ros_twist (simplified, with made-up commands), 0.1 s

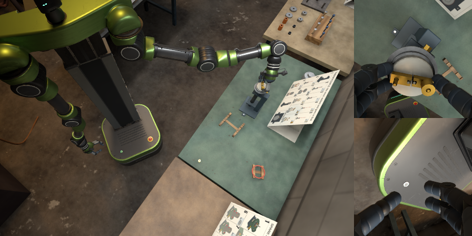R 100 -253 403, -4 54 -84, -72 57 40, 29, tips 0 -24 145, 12 23 147, -12 23 146. L 392 837 1006, 1 0 -100, 89 -45 1, 48, tips 0 32 145, 12 -33 146, -12 -34 146. Base. Camera 788 142 2042, -37 15 -92, 41 91 -2

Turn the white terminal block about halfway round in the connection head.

right_twist: {linear: {x: 0.000, y: 0.000, z: 0.000}, angular: {x: 0.00, y: 0.00, z: 0.00}}
right_gripper: {position: 0.029}
right_thumb: {thumb_x: 0.000, thumb_y: 0.000, thumb_z: 0.000}
right_index: {index_x: 0.000, index_y: 0.000, index_z: 0.000}
right_middle: {middle_x: 0.000, middle_y: 0.000, middle_z: 0.000}
left_twist: {linear: {x: 0.000, y: 0.000, z: 0.000}, angular: {x: 0.00, y: 0.00, z: 0.00}}
left_gripper: {position: 0.047}
left_thumb: {thumb_x: 0.000, thumb_y: 0.042, thumb_z: 0.001}
left_index: {index_x: 0.000, index_y: -0.040, index_z: 0.000}
left_middle: {middle_x: 0.000, middle_y: -0.040, middle_z: 0.000}
cmd_vel: {linear: {x: 0.000, y: 0.000}, angular: {z: 0.00}}
